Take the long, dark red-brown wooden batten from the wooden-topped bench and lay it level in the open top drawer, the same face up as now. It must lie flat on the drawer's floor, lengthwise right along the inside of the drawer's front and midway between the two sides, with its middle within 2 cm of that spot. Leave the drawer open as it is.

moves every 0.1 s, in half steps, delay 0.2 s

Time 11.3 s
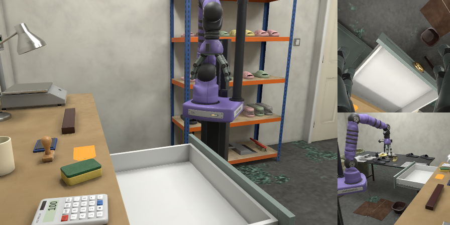C515 R542534517500600500589500455126t518426647i518574647m482574647r482426647e547448597

hold
R489500502500498500500t500506500i500494500m500494500r500506500
R469504507500496500500t500512500i500489500m500489500r500511500
R449506512500492503500i500489500m500489500r500511500
R434508514500490503500t500509499i500489499m500489499r500511499
R420510516500488503500t500506500i500489500m500489500r500511500
R409512519501486504500t500505500i500489500m500489500r500511500
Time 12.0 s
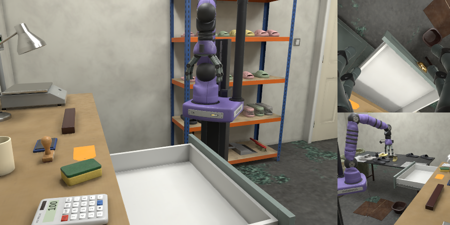C515 R531535519499600500592501460107t518439647i518561647m482561647r482439647e546448598

R404512520501486504500t500506500i500488500m500488500r500512500
R403510518500486506500t500507500i500496500m500496500r500504500
R401510520500486506500t500508500i500496500m500496500r500504500
R401512523501486504500t500508500i500497500m500497500r500503500
R403512521501486504500t500500501i500492500m500492500r500508500
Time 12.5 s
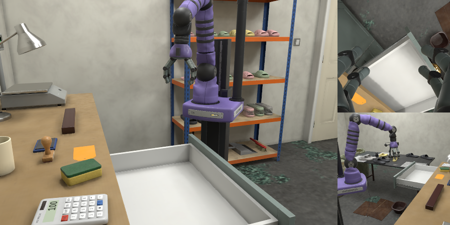C515 R502539525495600500597505475083t518450647i518548647m482548647r482452647e541449596

R401512520500486506500t500508500i500479498m500479498r500521498
R403512518500486506500t500501500i500500499m500500499r500500499
R403512521500486506500t500508499i500494499m500494499r500506499
R403512521500486506500t500499500i500511501m500511501r500489501
R403512521500486506500t500499500
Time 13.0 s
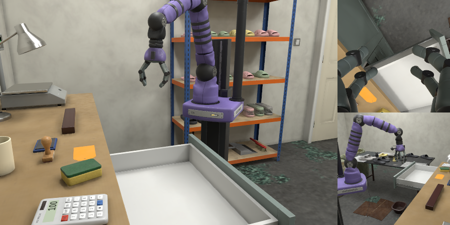C515 R474542530491600499599509488066t518457647i518539646m482539646r482462646e531452591

R403512518501486504500
R403512518500486503500i500503500m500503500r500497500
R401512520498486504500
R401510523500486506500
R403512521500486506500
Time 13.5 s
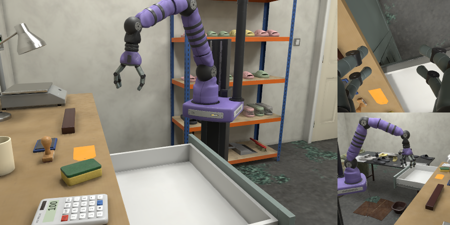C515 R447546535488599498599512502075t518455647i518546647m482546647r482454647e518457587

R404512520500486506500
R403512521500486506500
R401512520500486506500
R401514520500486506500
R403514521500486506500
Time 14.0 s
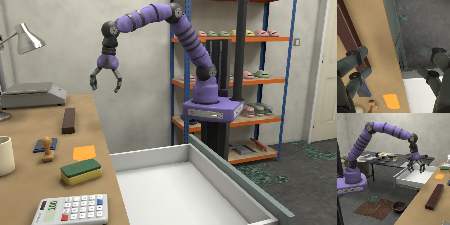C515 R422549540485599496598516514075t518455647i518546647m482546647r482454647e501468585

R404518520500484506500
R406524519500484506500
R410532517501488504500
R417542513501488504500
R432550508498492504500e443580512
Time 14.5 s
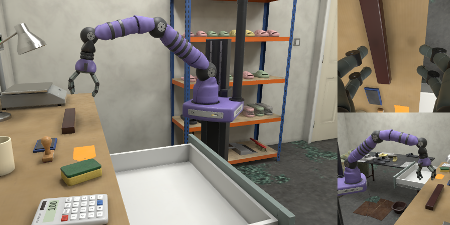C515 R393556546482598494594519529075t518455647i518546647m482546647r482454647e481486585

R450550505e456568514
R470542503e471550504
R485534498
R493522498
hold
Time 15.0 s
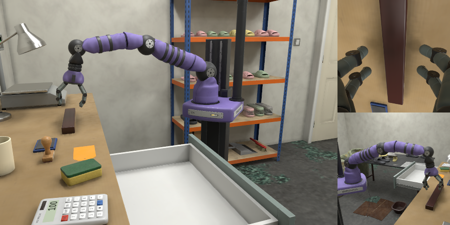C515 R383567546481598493593520531075t518455647i518546647m482546647r482454647e471503586

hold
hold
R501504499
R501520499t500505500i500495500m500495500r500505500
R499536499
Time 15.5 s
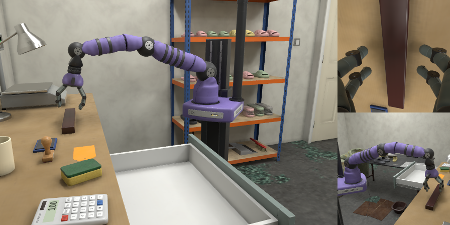C515 R383569546480598493593521531075t518455647i518546647m482546647r482454647e470504586

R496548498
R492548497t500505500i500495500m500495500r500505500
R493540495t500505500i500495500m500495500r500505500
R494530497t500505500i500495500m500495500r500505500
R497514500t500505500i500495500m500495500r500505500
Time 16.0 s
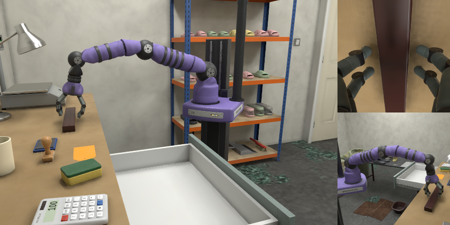C515 R381581545480598493593521531059t518463647i518538647m482538647r482462647e469509585

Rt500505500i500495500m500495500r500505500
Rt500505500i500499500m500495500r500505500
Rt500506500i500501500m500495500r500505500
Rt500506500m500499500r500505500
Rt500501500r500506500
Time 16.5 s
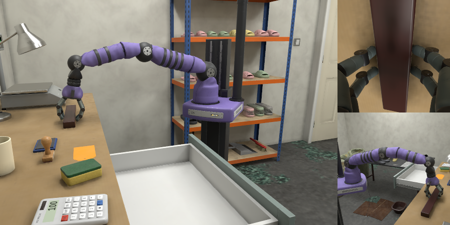C515 R381582546480598493593521531050t518469647i518536647m482534647r482468647e468510585

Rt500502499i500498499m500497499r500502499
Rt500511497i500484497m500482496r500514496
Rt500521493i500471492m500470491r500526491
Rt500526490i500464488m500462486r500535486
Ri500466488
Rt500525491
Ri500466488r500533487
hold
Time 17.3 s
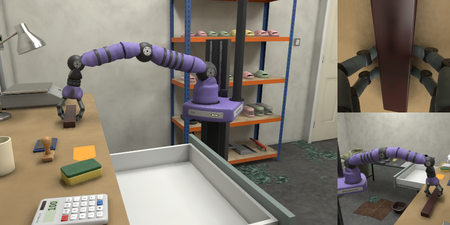C515 R381582545480598493593521531045t518472646i518533646m482533647r482471646e468511585

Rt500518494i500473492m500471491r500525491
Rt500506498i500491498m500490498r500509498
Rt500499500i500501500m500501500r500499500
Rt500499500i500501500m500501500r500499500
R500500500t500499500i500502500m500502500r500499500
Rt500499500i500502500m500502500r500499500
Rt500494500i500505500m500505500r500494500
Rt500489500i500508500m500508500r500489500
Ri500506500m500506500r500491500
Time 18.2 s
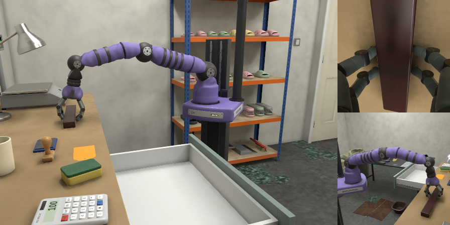C515 R381583545480598493593521531055t518466646i518538646m482537647r482467646e468511585

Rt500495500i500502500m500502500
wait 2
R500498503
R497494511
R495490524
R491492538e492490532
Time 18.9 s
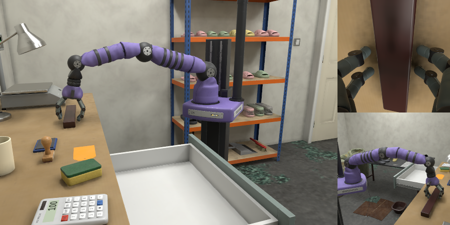C515 R381582546480598493593521531066t518459646i518541646m482541647r482459646e468510585

R487494548e488494541
R484498553e488498543
R486500550e490500542
R490500542e491502535
R492500532e493502525
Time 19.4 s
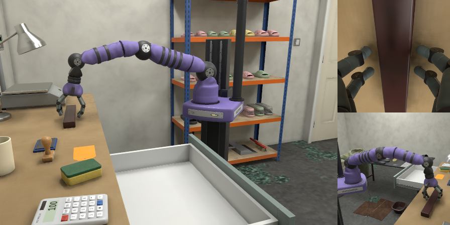C515 R378581558480598493593521531066t518459646i518541646m482541647r482459646e465509596

R496500517e497500514
Re497500503
hold
hold
R499504501t500503500i500497500m500497500r500503500
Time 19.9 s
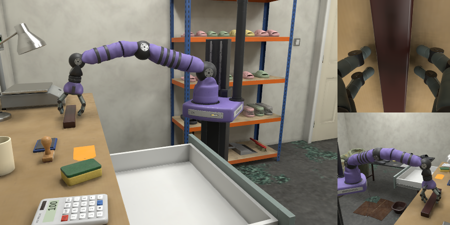C515 R376581563480598493593521531066t518459646i518541646m482541647r482459646e465509599

R500510500t500505500i500495500m500495500r500505500
Rt500505500i500495500m500495500
Rt500505500i500495500m500495500r500505500
Rt500505500i500495500m500495500r500505500
Rt500505500i500495500m500495500r500505500
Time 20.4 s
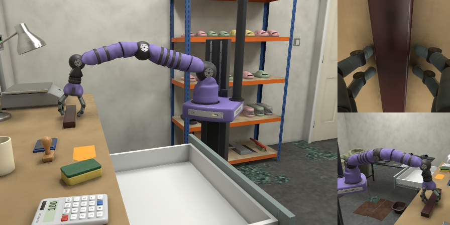C515 R376582563480598493593521531057t518464646i518537646m482537647r482463646e464509599

Rt500501500i500495500m500495500r500505500
Rt500499500i500495500m500495500r500499500
Rt500504499i500495499m500494499r500505499
Rt500515497i500482496m500482496r500519496
Rt500524493i500470490m500469489r500532490
Rt500525492i500465487m500465486r500536487
Rr500534487
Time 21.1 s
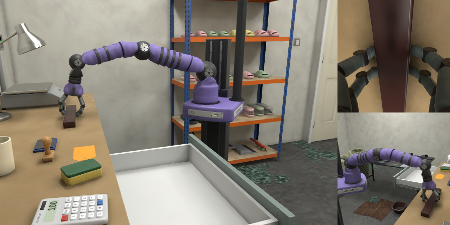C515 R376582563480598493593521531046t518469646i518531646m482531647r482469646e464509599

hold
R500496500
R500484500r500533488
R503466497
R512446492
R523438481500502500500
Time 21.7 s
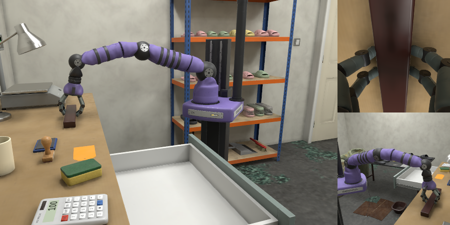C515 R376580563481598493593521531045t518470646i518530646m482530646r482469646e465508599

R544450462
R566470445
R576484435
R579492433
R581498431
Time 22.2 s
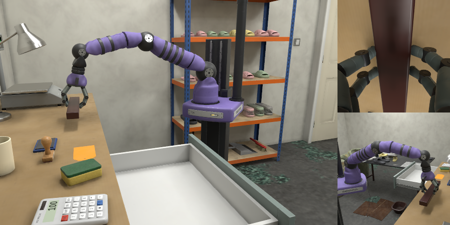C515 R390569551480598494593521530045t518470646i518530646m482530646r482469646e473492596

R582500433
R582498433
R581498431
R581498431
R579498433
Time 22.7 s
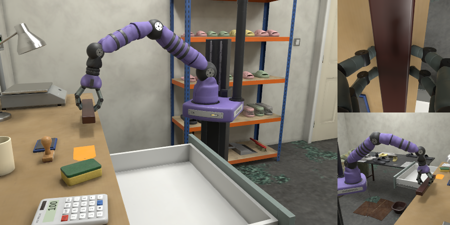C515 R413569532480598494593521530045t518470646i518530646m482530646r482469646e484481589

R581498434499498499500
R582500433
R581498431
R581498431
R581498431
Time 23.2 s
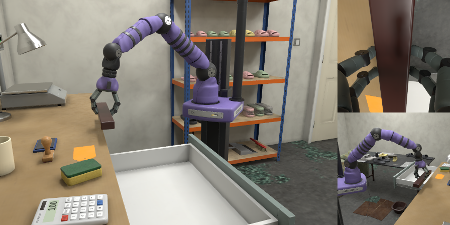C515 R435569513480598493593521531045t518470646i518530646m482530646r482469646e493476579

R582498433
R582500433
R581500431
R579498433
R579498433
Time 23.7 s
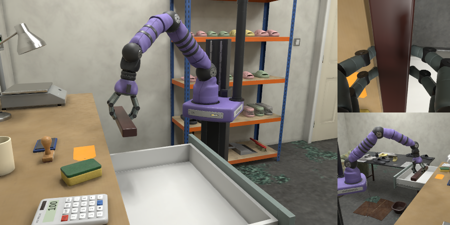C515 R458570494481598493593521531045t518470646i518530646m482530646r482469646e503476568

R581498431
R581500431
R582498433
R581500434
R579500433
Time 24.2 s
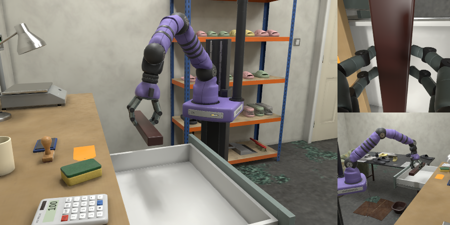C515 R479570477481598493593520531045t518470646i518530646m482530646r482469646e512481555

R579504433
R579512433
R578522434
R573532438
R569536442
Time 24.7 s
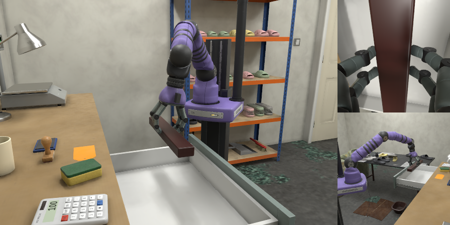C515 R503573456481598494593520531045t518470646i518530646m482530646r482469646e523492541

R559536452
R547536462
R532528473
R521520481
R512510489
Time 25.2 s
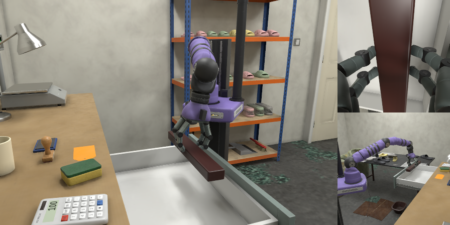C515 R517583445481598494593520531045t518470646i518530646m482530646r482469646e533509530

hold
hold
hold
R501514501
R500532503
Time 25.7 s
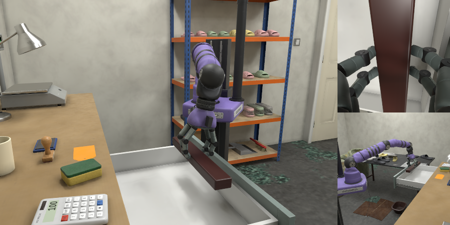C515 R519586443481598493593521531045t518470646i518530646m482530646r482469646e534511529

R499546501
R500552500
R500560500
R501566501
R501564501
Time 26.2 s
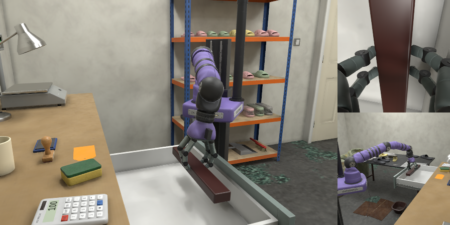C515 R519599443481598493593520531045t518470646i518530646m482530646r482469646e534517528

R500556500
R500544500
R500536500
R500524500
R500516500
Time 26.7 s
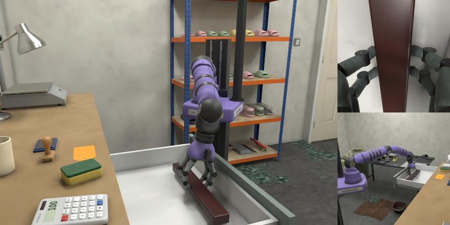C515 R519614443481598493593520531045t518470646i518530646m482530646r482469646e534526526

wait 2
Rt500512497i500482495m500482495r500518496
R500498500t500501500i500499500m500499500r500501500
Rt500499500i500501500m500501500r500499500
Rt500499500i500501500m500501500r500499500
Rt500498500i500501500m500501500r500499500
R500496500t500498500i500502500m500502500r500498500
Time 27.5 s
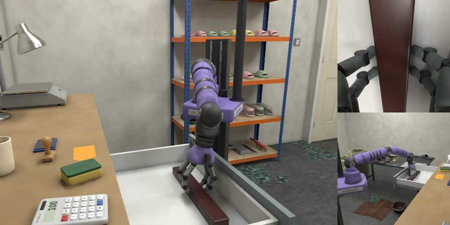C515 R519616443481598493593520531049t518467646i518533646m482532647r482467646e534527526

R497482500t500491500i500509500m500509500r500491500
R490466498t500486500i500515500m500515500r500486500
R482450495494500503500t500483500i500518500m500518500r500483500
R475442490490498504500t500482500i500518500m500518500r500482500
R461454484488498505500t500483500i500518500m500518500r500482500
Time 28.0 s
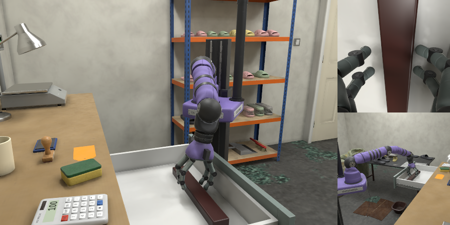C515 R517609442480598491593522531076t518454647i518546647m482545647r482455647e533522527

R447474475487500504500t500482500i500518500m500518500r500481500
R441486468486500505500t500483500i500517500m500518500r500483500
R441490468486498505500t500490500r500488499
R441496468484498504500t500495500i500506500r500494500
R445502469484500504500t500498500
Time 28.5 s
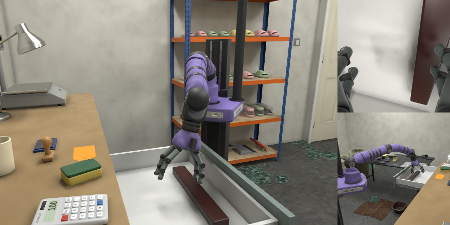C515 R503601435476595479591529529126t518427647i518572647m482573647r482428647e528522528

R461522478487500504500t500499500
R482542489490500504500
R508540500
R531524510
R540510515
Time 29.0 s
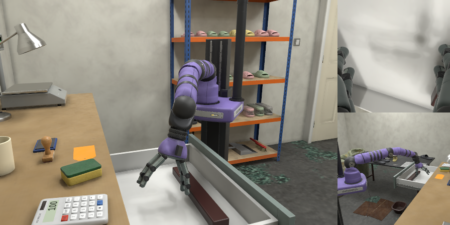C515 R496609430474592469590535526126t518426647i518574647m482574647r482426647e525528528

R542504516
R539500513i500502499m500501499e510468505
R538500512
R531500510m500502499
R524500508i500503499m500502499
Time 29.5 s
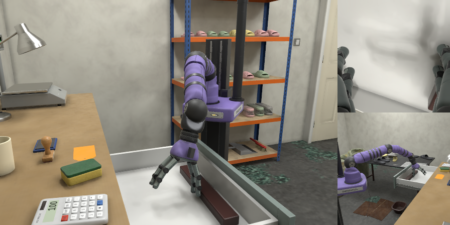C515 R506610433474591469590535526126t518426647i518572647m482573647r482426647e528519528

R517500506i500503499m500503499
R513500505
Ri500502499m500502499
hold
hold
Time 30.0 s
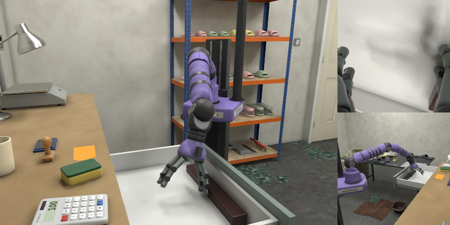C515 R510610435474592469590535526126t518426647i518574647m482574647r482426647e530516529

R497480500i500502498m500502499
R494458500
R491440502i500501499m500501500
R494432505i500499501m500499501
R504422513
R515416522
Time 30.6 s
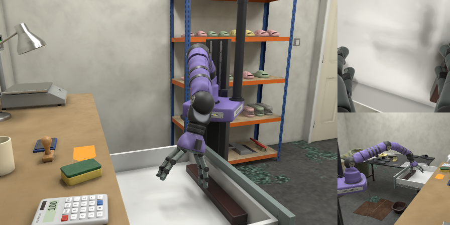C515 R509598435474591469590535526126t518426647i518575645m482575646r482426647e530508531

R520418525m500499500
R522422524
R520432522
R517442522
R514454515
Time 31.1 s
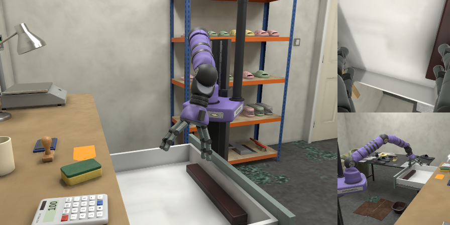C515 R514577442473591469590535526126t518426647i518574647m482574647r482426647e532491539

R509466510
R505482506
R503494503
hold
hold
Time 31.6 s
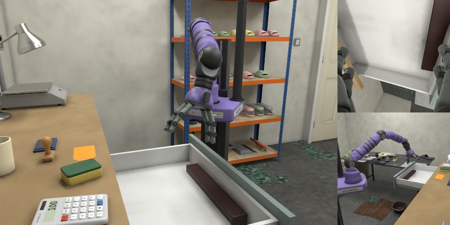C515 R516569444474591469590535526126t518426647i518574647m482574647r482426647e533485542

hold
hold
hold
hold
hold
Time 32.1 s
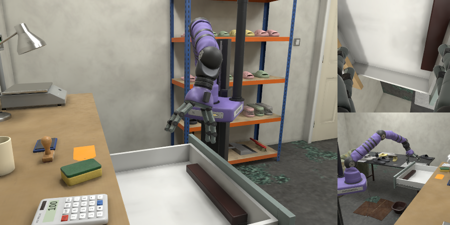C515 R516569444474591469590535526126t518426647i518574647m482574647r482426647e533486542

hold
hold
hold
hold
hold
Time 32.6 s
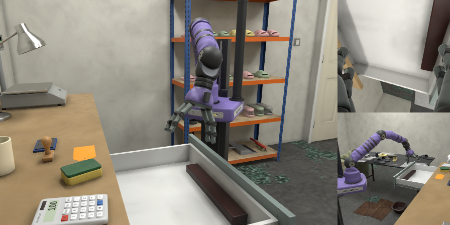C515 R516569444474591469590535526126t518426647i518574647m482574647r482426647e533486542

done
